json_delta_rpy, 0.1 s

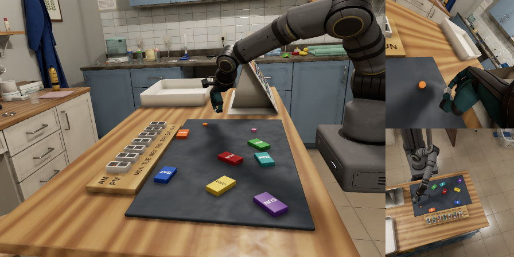R 501 -104 49, -1 0 -100, 38 -92 0, 6, tips 14 25 91, 15 50 92, 6 37 57. Base. Camera 418 822 332, 17 -92 -34, -99 -16 -6

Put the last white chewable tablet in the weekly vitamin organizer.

{"arm": {"position": {"x": 19.7, "y": 9.9, "z": 0.1}, "rotation": {"roll": 0.1, "pitch": 0.1, "yaw": 6.0}, "grip": 0.03}}
